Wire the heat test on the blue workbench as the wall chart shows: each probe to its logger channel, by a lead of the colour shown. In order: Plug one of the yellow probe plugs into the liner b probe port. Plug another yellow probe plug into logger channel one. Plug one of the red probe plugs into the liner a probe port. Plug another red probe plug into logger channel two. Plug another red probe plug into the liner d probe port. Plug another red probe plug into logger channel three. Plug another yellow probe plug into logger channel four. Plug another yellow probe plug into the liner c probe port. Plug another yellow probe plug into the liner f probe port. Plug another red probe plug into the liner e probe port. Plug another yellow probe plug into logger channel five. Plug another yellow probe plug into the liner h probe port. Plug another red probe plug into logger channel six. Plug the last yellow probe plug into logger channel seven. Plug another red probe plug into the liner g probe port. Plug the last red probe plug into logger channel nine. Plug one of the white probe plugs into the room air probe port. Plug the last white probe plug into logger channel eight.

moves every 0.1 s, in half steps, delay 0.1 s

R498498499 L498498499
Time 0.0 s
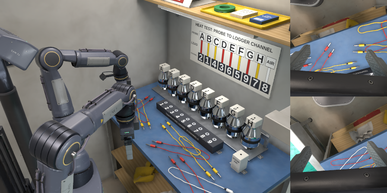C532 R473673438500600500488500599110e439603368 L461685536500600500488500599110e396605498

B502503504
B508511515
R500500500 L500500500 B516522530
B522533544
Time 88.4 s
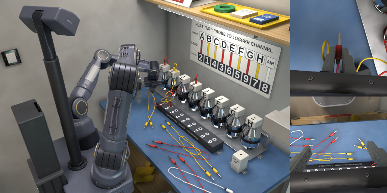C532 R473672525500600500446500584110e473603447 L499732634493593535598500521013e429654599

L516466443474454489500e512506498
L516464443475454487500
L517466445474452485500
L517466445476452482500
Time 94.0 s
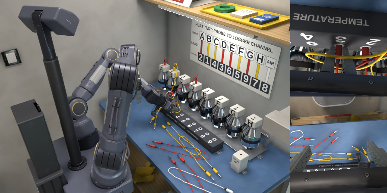C532 R473672525500600500446500584110e473603447 L534740592562568539447500585013e443648588

L499528496
hold
hold
L497514497497500503512
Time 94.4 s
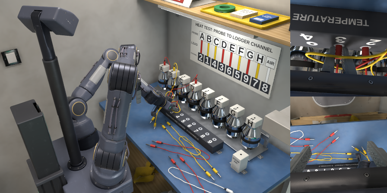C532 R473672524500600500446500584110e473603447 L534740592563567539447500585013e443649589

L497500497500500500500
L489488493
L481474485
L465456475
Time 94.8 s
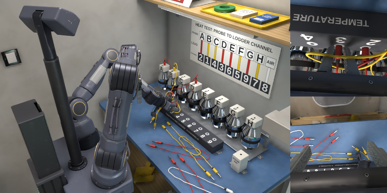C532 R474673525500600500446500584110e473603447 L534740592563567540447500585025e442648589

L453446470499500502500
L448448474494496508500
L452462481490492516500
L455482489482486529503e482458474
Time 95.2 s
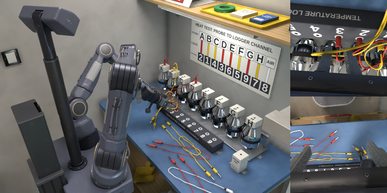C532 R473672525500600500446500584110e473603447 L525730587561569539447500585025e435637586

L459498496474482537500e492480486
L462506499470480540500e497500503
L460508500467480542504
L460510500464478540500
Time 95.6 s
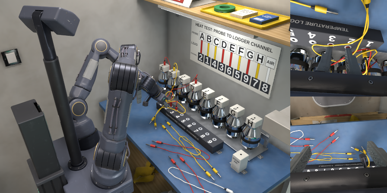C532 R474672525500600500446500584110e473603447 L516728586538587532437499577025e432632583

L462510499463478536500
L460510500461480537500
L460510500459480536503
L460510500458480534500
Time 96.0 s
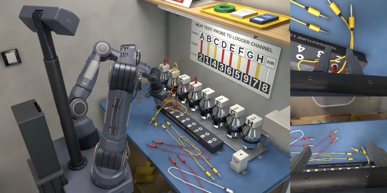C532 R474672525500600500446500584110e473603447 L508730586508599509425500567029e433638588

L460510500459478531500e509556531
L464516498462480526500
L472526498465482523500
L483540499472486519500
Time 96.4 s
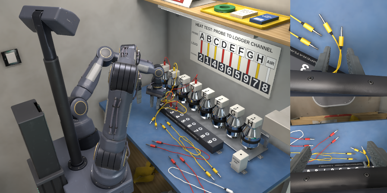C532 R473672525500600500446500584110e473603447 L500733586487597479416501555032e434649594

L489550499479490513500
L496544499486494508500
L499528498493496504500
L499514498
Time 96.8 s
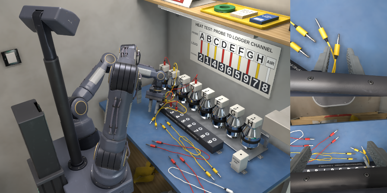C532 R473672525500600500446500584110e473603447 L497742586479590461412500548032e438660597

L499504498500500500500
hold
hold
L491506490498502501497
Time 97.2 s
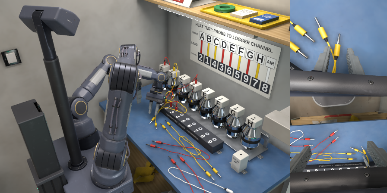C532 R473672525500600500446500584110e473603447 L498744586479589460412500547032e439662597

L482512482495506504494
L475520474491510505500
L475524472491510505500
L482526481495506504500
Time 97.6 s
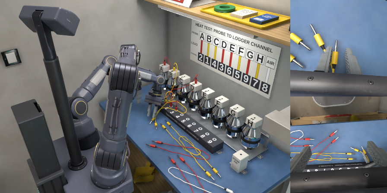C532 R473672525500600500446500584110e473603447 L494748582474587457414500552026e439663598

L493524490
L504518493
L512510490
L516502491500500500500e514520498
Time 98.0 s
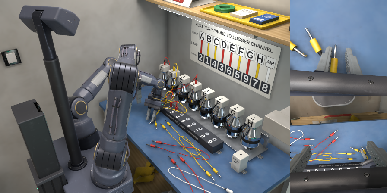C532 R473672525500600500446500584110e473603447 L493753580473586456415500553026e440666598

L515500493e512520498
L506500506e510508497
L503498516e508504498
L505498522e508512500
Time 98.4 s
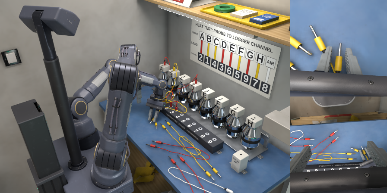C532 R473672525500600500446500584110e473603447 L496753581472585456415500553026e442669597

L507500523
L510500520
L510500514500500500474
hold
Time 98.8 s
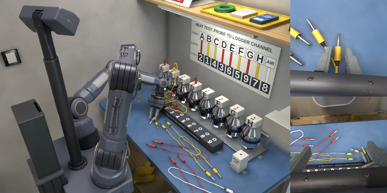C532 R473672525500600500446500584110e473603447 L498753585472585456415500553026e443671597

L499500498
hold
hold
hold
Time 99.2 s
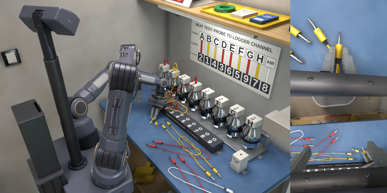C532 R473672525500600500446500584110e473603447 L498753586472585456415500553013e444671597

hold
hold
L499486498504502499500
L499470498507502496500
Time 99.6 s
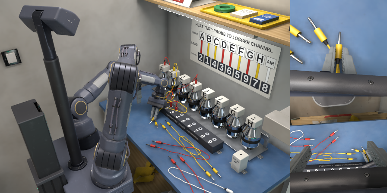C532 R473672525500600500446500584110e473603447 L498753586472585456415500553012e444671597

L499448496512504492500
L501434496515506489500
L515426493523510485500
L526428490527512479500
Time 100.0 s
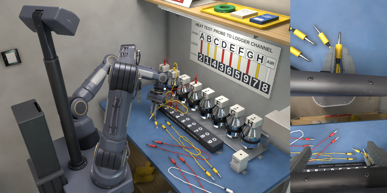C532 R473672525500600500446500584110e473603447 L498742585477591466417500556012e440661596

L541432483534514475500e489430472
L550438480537516470500e493436469
L556440479540518467500e493436464
L554442479538516466500
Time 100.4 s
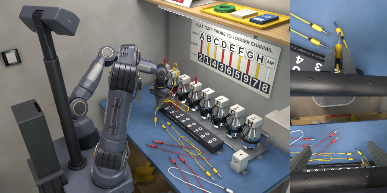C532 R473672525500600500446500584110e473603447 L508728582493599492424500565012e438646590

L556442479537516464500
L559444482536518462500
L563458487535518462500
L567478494533516463500
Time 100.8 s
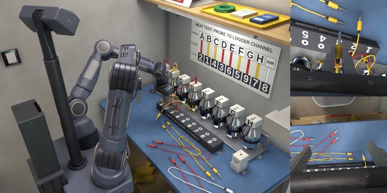C532 R473672525500600500446500584110e473603447 L520717579520596518433500574012e436633582

L578502503534516460500e525500478
L581522511530516460500e537516485
L568538511524514463500e540522488
L552546507522514468500e541526492
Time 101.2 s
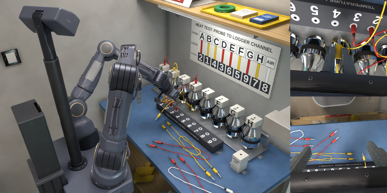C532 R474672525500600500446500584110e473603447 L537718580549580534442500582012e441632577

L526550503516510476500
L506546498508506485500
L498534499504502493500
L498520501
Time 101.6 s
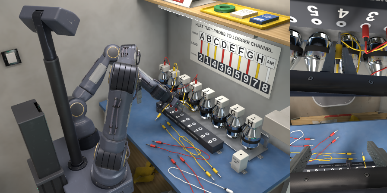C532 R474672525500600500446500584110e473603447 L542728580562569538448500585012e447638577

L498508501
hold
hold
hold
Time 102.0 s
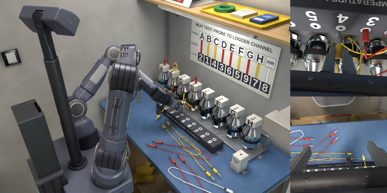C532 R474672525500600500446500584110e473603447 L542730580562568538448500585012e449640577

L498500499
L498504499
L498508499
L498510501
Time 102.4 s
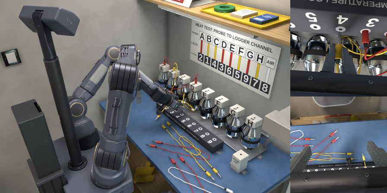C532 R474672525500600500446500584110e473603447 L542731580562568538448500585012e449640577

L498510501
L498510501
L499510498
L499512498
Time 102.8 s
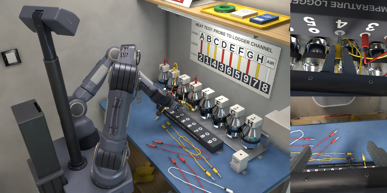C532 R474672525500600500446500584110e473603447 L542733581563568539447500585012e449641578

L497512497
L497510497
L497512497
L497514497
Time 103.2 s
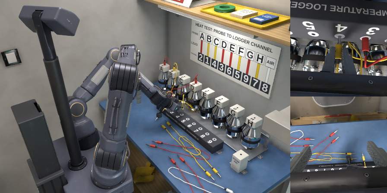C532 R473672525500600500446500584110e473603447 L542735581563567539447500585012e450643579

L497516497
L497518497
L497516497
L498520499
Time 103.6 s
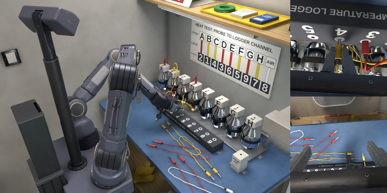C532 R473672525500600500446500584110e473603447 L542737580563567539447500585012e451645579

L498522499
L498524499
L498528499
L498524499
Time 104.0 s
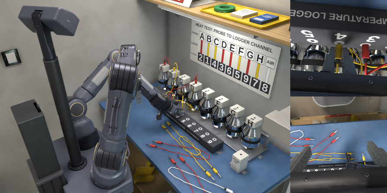C532 R474673525500600500446500584110e473603447 L542739580563567539448500585012e452646579

L498522499
L498524499
L498528499
hold
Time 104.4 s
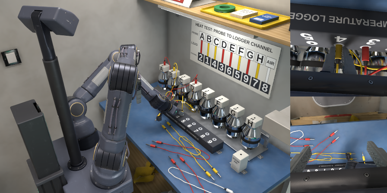C532 R473672524500600500446500584110e473603447 L541740580564566540447500585012e452647580

hold
L498514499499500502513
L497500497500500500500
L491490492
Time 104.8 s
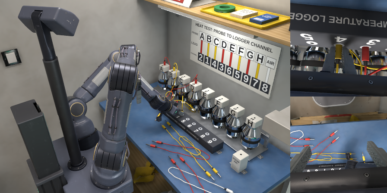C532 R473673525500600500446500584110e473603447 L541740580564565540447500585013e452648580

L484474488
L466458479
L456450474
L451450477496498507500
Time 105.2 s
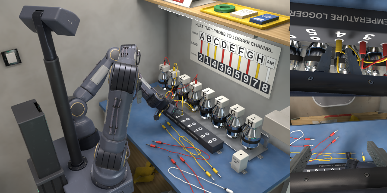C532 R474672525500600500446500584110e473603447 L537734577564566540447500585025e449643580

L450458488492496515500
L453476504485494526500
L455492518477494534503
L456498528472492540500
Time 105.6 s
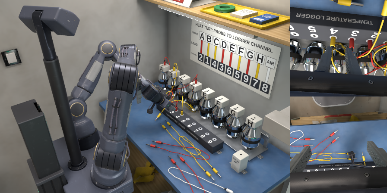C532 R473672525500600500446500584110e473603447 L526728576553577536445499583025e441632577

L457502530471492542505
L456506528469492543500
L454506527467492543500
L454506529467492542500
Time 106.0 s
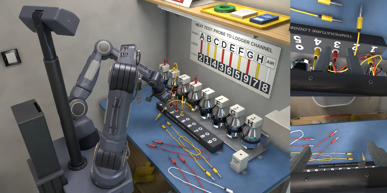C532 R474672525500600500446500584110e473603447 L517728583525595520440499580030e436632581

L456506528468492539500e509550535
L461516524471492536500e518556530
L470526518474494531503
L482538510482496522500
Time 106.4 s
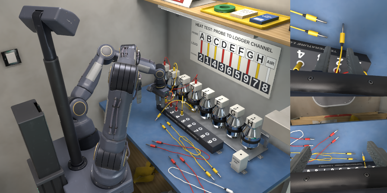C532 R473672525500600500446500584110e473603447 L509731589497600497435500576030e437642589

L492546502490496514500
L496540499494498508500
L498528499497498505500
L499512498499498502500
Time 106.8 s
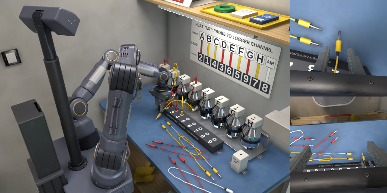C532 R474672525500600500446500584110e473603447 L507740590488599489434500575033e442651591

hold
hold
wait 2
L498512501500502500494
L498524501499502502492
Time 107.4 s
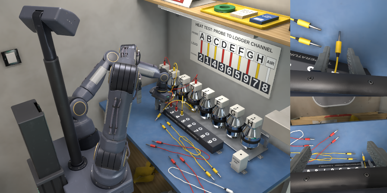C532 R473672525500600500446500584110e473603447 L507741590487598488433500574033e443653591

L499532498
L501534498
L500528500500500500500
L498518501
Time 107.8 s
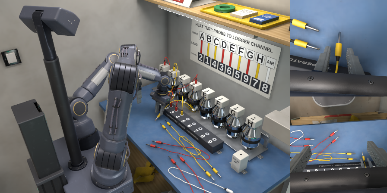C532 R474672525500600500446500584110e473603447 L507747590485598487434500575025e445657591

L498508499
hold
hold
L499498498500500500475
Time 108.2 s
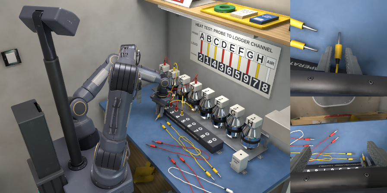C532 R473672525500600500446500584110e473603447 L507750590485598487434500575025e445658592

hold
hold
hold
hold
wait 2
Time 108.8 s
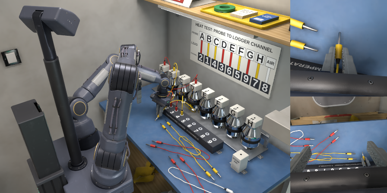C532 R473672525500600500446500584110e473603447 L507750590485598487434500575013e445658592

hold
L499486498501500498500
L499470498505500496500
L500446500508502491500e479464498
L501428502509504489500e470452497
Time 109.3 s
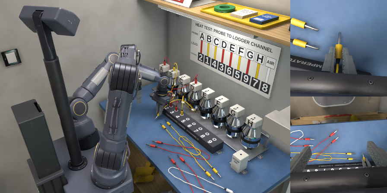C532 R473672525500600500446500584110e473603447 L507746590487599489434499575013e444656591

L508412512514504483500e466442492
L519400521519504480500e464438486
L529396533520504475500
L534390542522506470500
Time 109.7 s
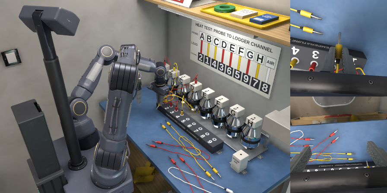C532 R473672525500600500446500584110e473603447 L510727593500600501436500577013e437644590

L537386547524506470500
L539388547524506470500
L547396551526508467500
L555406556528508462500e477482494
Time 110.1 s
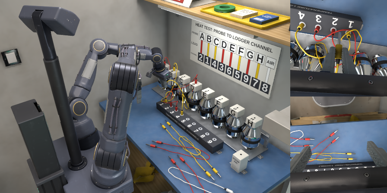C532 R473672525500600500446500584110e473603447 L519703604523596518440500580013e429633585

L566422559528508460500
L576434563529508458500
L577450560526506461500
L576466556523506466500
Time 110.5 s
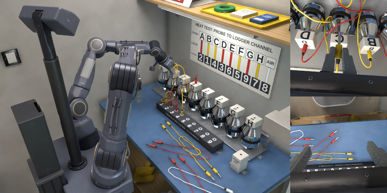C532 R473672525500600500446500584110e473603447 L533687617550580533445500584013e427631585

L571492547515504474500
L562512538510502484500
L547524530506502492500
L531528518e528538510
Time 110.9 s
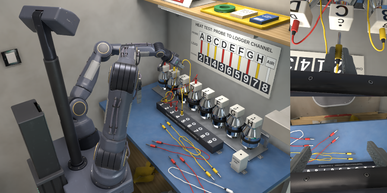C532 R474672525500600500446500584110e473603447 L548686627563567539447500585013e434637586

L515524508501500498500e517526509
L504516501
L499506498
hold
